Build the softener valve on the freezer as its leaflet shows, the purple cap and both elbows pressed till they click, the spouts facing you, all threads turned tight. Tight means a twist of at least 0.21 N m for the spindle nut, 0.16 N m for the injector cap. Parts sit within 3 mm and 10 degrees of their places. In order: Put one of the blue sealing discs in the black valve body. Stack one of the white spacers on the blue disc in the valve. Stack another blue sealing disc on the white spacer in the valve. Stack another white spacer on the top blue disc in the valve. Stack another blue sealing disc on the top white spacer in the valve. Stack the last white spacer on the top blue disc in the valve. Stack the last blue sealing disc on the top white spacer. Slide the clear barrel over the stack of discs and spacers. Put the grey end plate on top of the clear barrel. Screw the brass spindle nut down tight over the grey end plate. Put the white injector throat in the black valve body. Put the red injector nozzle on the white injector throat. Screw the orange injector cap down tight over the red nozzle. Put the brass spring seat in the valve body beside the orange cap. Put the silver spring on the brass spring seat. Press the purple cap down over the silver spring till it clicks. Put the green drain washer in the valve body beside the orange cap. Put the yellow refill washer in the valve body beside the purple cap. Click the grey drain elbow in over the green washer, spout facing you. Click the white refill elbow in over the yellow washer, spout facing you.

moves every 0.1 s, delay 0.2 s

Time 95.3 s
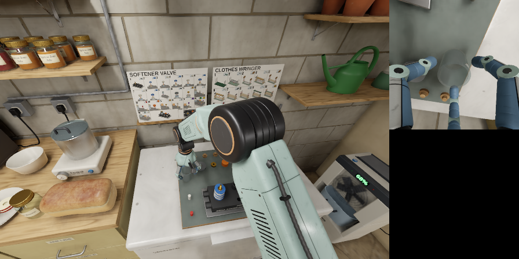C539 R489663364500600500400500509065t500460647i535520647m465520647e523546304

Rt500505500i495497500m504497500
Rt500505500i495497500m504497500
Rt500505500i495497500m504498500
Rt500500499i500500499m504498500
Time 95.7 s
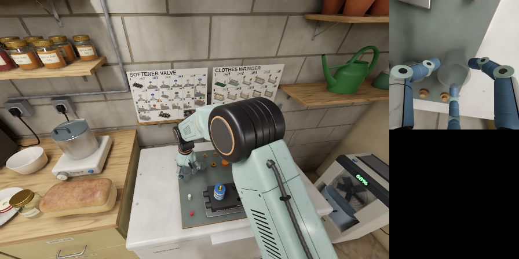C539 R489663364500600500400500509053t500466647i530517647m470517647e523546304

Rt500504499i495497498m504498499
Rt500507498i491494497m508496498
Rt500511497i487492496m511494496
hold
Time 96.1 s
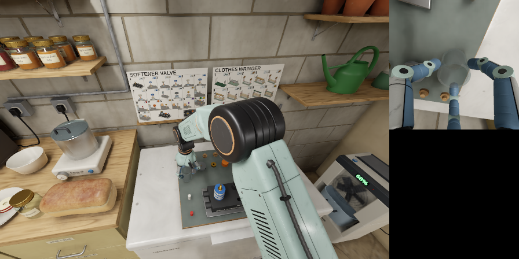C539 R489663364500600500400500509050t500467647i529517646m471516647e523546304

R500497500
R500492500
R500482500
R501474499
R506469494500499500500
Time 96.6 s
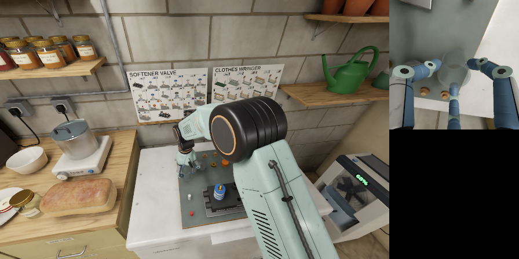C539 R489659364500600501400500509050t500468646i529517646m471516646e523544302

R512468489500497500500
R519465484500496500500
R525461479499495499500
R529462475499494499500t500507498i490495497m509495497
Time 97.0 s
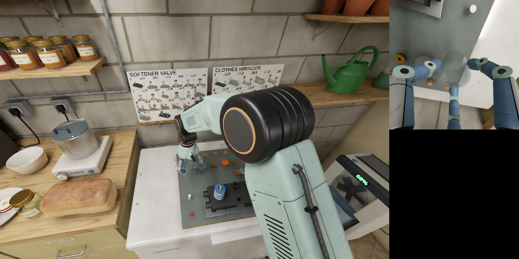C539 R494645359499600501400499505042t500471645i525514646m474514646e529535294

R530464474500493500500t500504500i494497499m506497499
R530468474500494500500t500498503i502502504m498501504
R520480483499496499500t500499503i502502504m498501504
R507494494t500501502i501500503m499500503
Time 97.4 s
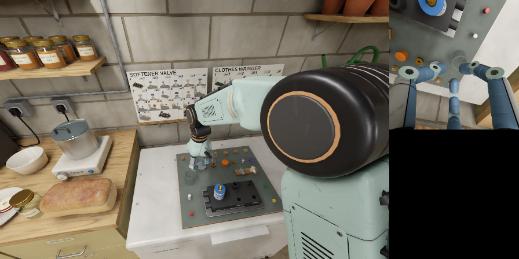C539 R507630349499600501400499496024t500478645i516509644m483510644e539523280

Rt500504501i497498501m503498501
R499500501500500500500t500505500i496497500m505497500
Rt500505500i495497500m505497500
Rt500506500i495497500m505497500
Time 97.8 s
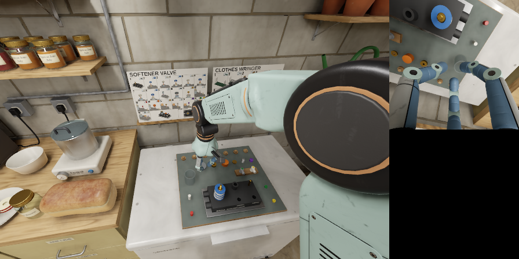C539 R509628347500600501400500494022t500480647i516509647m483510647e540522278

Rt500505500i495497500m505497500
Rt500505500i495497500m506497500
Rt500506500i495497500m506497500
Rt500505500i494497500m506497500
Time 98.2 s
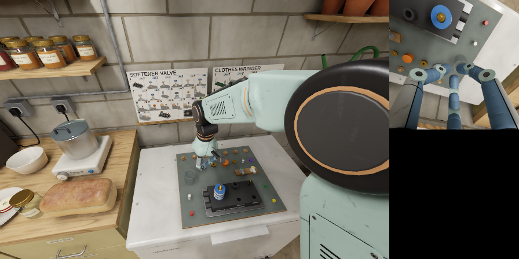C539 R509628347500600501400500494009t500487647i510506647m489506647e540522278

R499501501t500493499i507504499m494504499
R495506504500501500500t500480500i519511499m482510499
R489512508500502500500t500469500i528516499m472516499
R482519513500504500500t500477500
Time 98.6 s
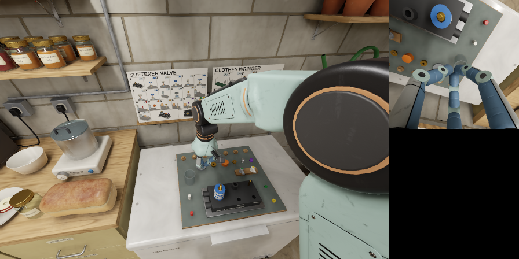C539 R508629348500600501400500495017t500482647i514508646m486508647e539523279

R478525517500505500500i513508500
R476531518500506500500
R478534517500506500500
R483533512500506500500
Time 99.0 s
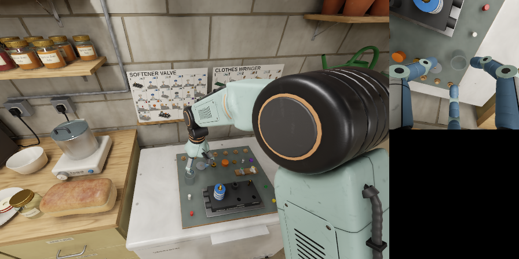C539 R499639354500600500400500502066t500459647i535520647m465520646e532530289

R489530508500505501500
R495523504
R499515501
hold
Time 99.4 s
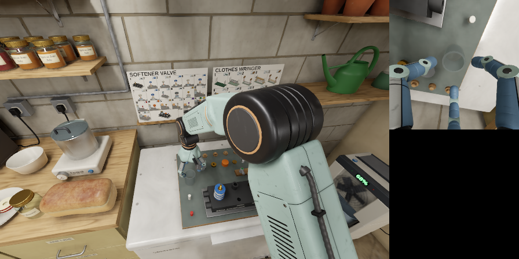C539 R494652358500600499400500508067t500459647i535521647m464521646e527537297

hold
R500500500
hold
R500501500
R501506501
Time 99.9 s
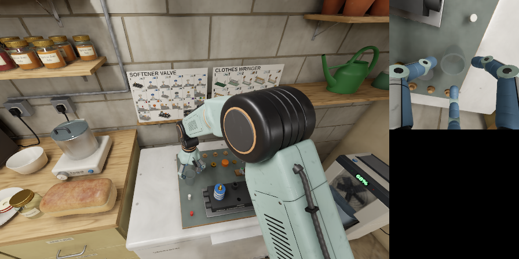C539 R494654358500600500400500508067t500459647i535521647m464521646e527538298

R501512502
R500518502
R500521501
R500517500
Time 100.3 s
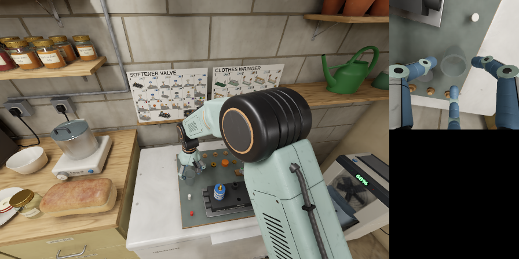C539 R494657359500600500400500508067t500459647i535521647m464521646e526540300

R500510500
R500504500
hold
hold
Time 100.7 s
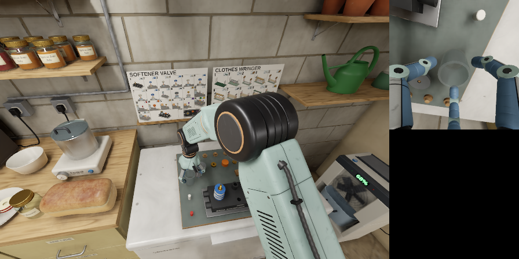C539 R494663359500600500400500508067t500459647i535521647m464521646e525543302

Rt500501500i499499500m501500500
Rt500505500i496497500m504498500
hold
Rt500505500i496498500m504498500
Rt500505500i496498500m504498500
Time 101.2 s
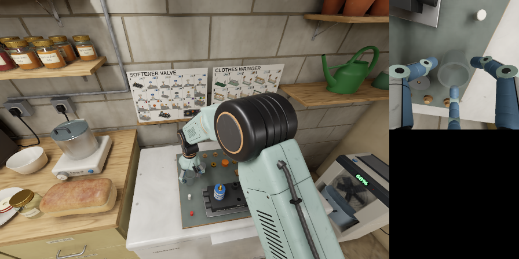C539 R494664359500600500400500508060t500463647i533519647m466520646e525543302

Rt500505500i496498500m504498500
Rt500505500i496498500m504497500
Rt500499500i500500499m504497500
Rt500502499i497498499m502499499
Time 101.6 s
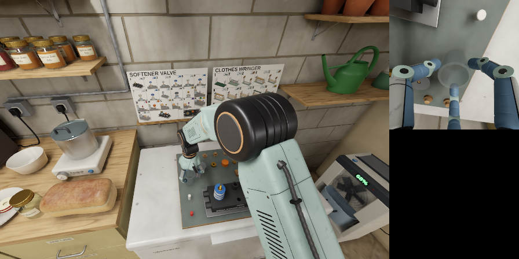C539 R494664359500600500400500508052t500467647i530518647m470517647e525543302

Rt500506498i493495498m506497498
Rt500510497i489493497m509495497
R500498500t500510497i488493496m510494497
R500494500m510494497
R502486498
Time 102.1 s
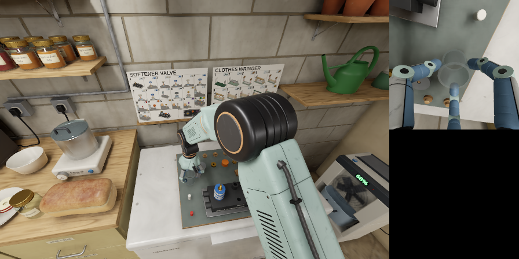C539 R494664359500600500400500508050t500468646i529517646m471517646e525542302

R506477495500499499500
R513467489500497499500
R519461484500495500500
R523458481500494500500
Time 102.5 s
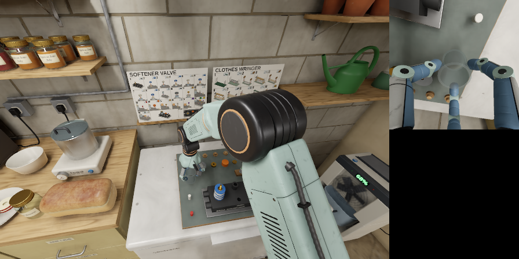C539 R496656357500600500400500507050t500468646i529517646m471517646e528536296

R525457479500493500500
R527458478500493500500
R529461477499494500500
R531465475499494499500i490492497
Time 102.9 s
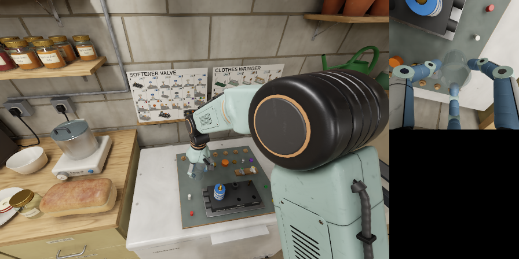C539 R506638349500600501400500498050t500468646i529517646m471516646e538524282

R533471473499494499500
R531484475499494499500
R525503479499495500500
R517519487499496500500
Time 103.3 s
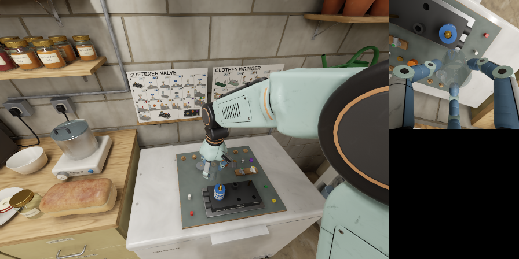C539 R520624339500600501401500489050t500468646i529517646m472516646e546517266

R510528493500497499500
R504526497500498499500
R501517499
R500509500
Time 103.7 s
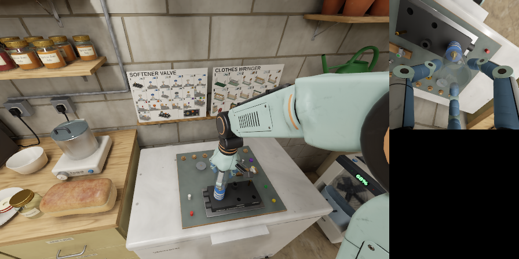C539 R526632333500600500401500483050t500468646i529517646m472517646e547517267

hold
hold
R500500500
R500501500
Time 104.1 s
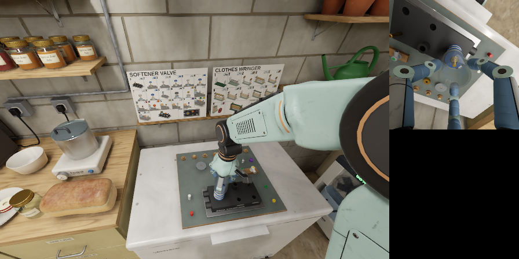C539 R526636333500600500401500483050t500468646i529517646m472517646e546518269

R500503500
R500507500
R500511500
R500517501
R500521500
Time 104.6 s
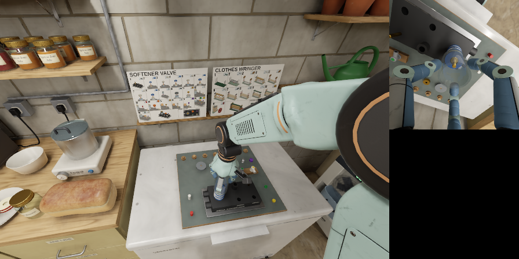C539 R526638333500600500401500483050t500468646i529517646m472517646e546518271

R500523500
R500521500
R500516500
R500511500
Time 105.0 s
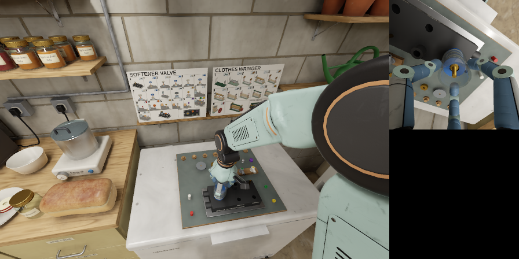C539 R526647333500600500401500483050t500468646i529517646m472517646e544521277

hold
R500502500
hold
hold
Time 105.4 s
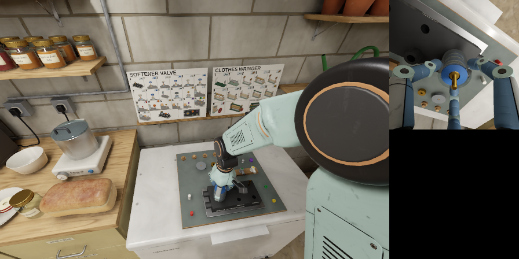C539 R526651334500600500401500483050t500468646i529517646m472517646e543522279

R500499500t500507498i492494497m508496497
Rt500502499i497498499m503499499
R500498500t500499500i501501500m499500500
R500496500t500497500i503502500m497501500
R499487502500499500500t500495500i504502500m495502500
R497479506500497500500t500492500i506503500m493504500
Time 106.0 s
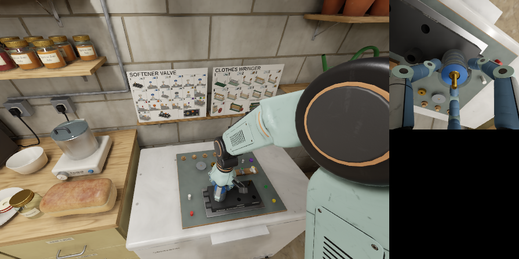C539 R526650333500600500401500483053t500466646i531518647m470517646e543522278

R493481518500495500500t500494500i504502500m495503500
R489487530500492500500
R485497540500489500500
R483506546500488500500
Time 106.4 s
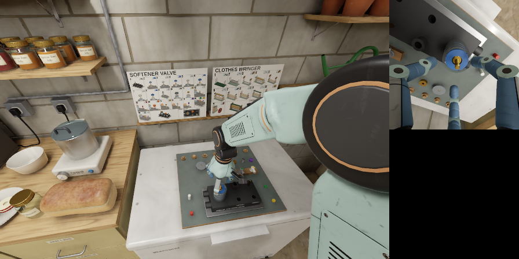C539 R523643341500600500403500476066t500459646i536520647m465520646e543522279

R482513548500488500500
R483517546501488500500
R484520544501488500500
R484522543501488501500
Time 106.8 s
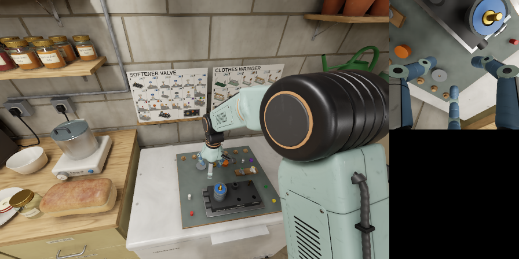C539 R515647360501600499409500458067t500458646i536520647m464521646e537532294

R485524540501489501500
R488525533501491500500
R492522522501494500500
R497517510
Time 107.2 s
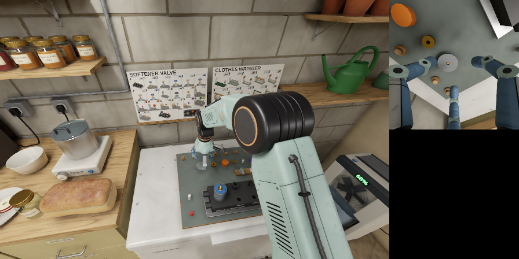C539 R509657377500600499417500444067t500458646i536520647m464521646e532547308

R500509503
R500503500
hold
hold
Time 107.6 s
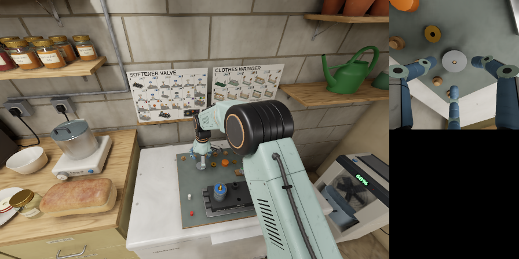C539 R508662380500600500418500442067t500458646i536520647m464521646e531551311

R500506500
R500513500
R500518500
R500520500
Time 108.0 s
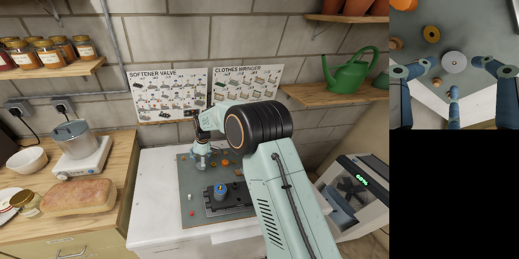C539 R508665380500600500418500442067t500458646i536520647m464521646e531552312

R500517499
R500511500
R500505500
hold
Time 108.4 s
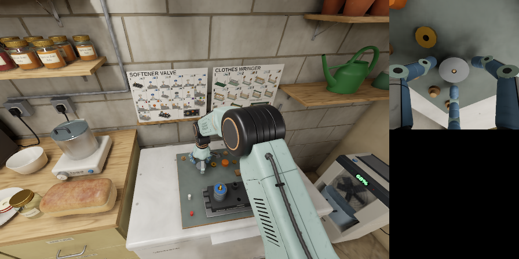C539 R508672380500600500418500442067t500458646i536520647m464521646e530555314

hold
Rt500505500i496498500m504498500
hold
Ri496498500
Rt500505500i496498500m504498500
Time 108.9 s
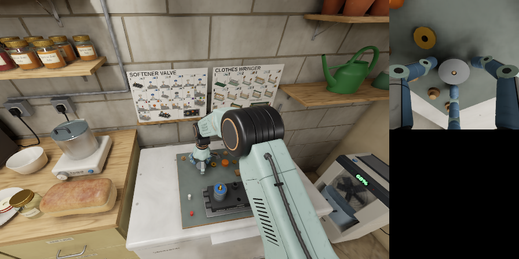C539 R508672380500600500418500442061t500462646i533519647m467519646e530555314

Ri496498500m504498500
Rt500504500i496498500
Rt500504500i496498500m503498500
Rt500504500i496497500m503498500
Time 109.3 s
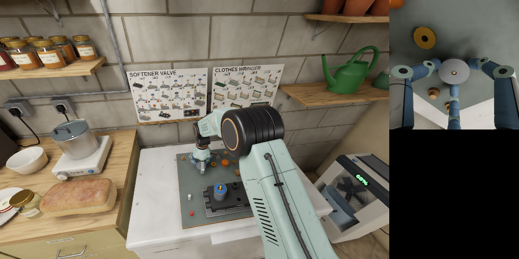C539 R508672380500600500418500442051t500467646i529517647m471517646e530555314

Rt500501500i499499500m500499500
Rt500504499i495496498m505497499
Ri494496498
R500497500t500505499i494496498m506497499
R500492500
R501483499
